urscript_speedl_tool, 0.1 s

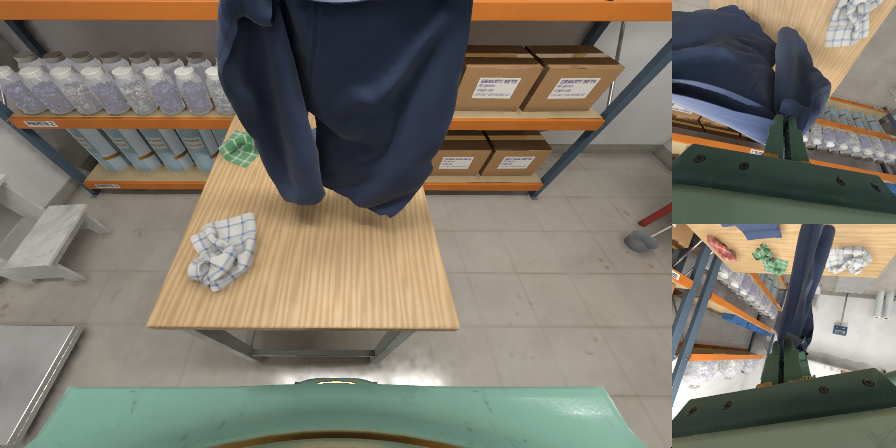R 136 63 399, -79 49 37, -15 43 -89, 3. L -92 60 402, 1 91 42, -100 1 0, 5. Base. Head 0 55. Camera 1383, 0 82 57, 100 0 0

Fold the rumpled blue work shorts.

speedl(in_tool([0.000, 0.000, 0.000, 0.00, 0.00, 0.00]), a=5) # right
rq_move(252) # right
speedl(in_tool([0.000, 0.000, 0.000, 0.00, 0.00, 0.00]), a=5) # left
rq_move(255) # left
set_base([0.000, 0.000, 0.00])
set_head([0.00, 0.00])
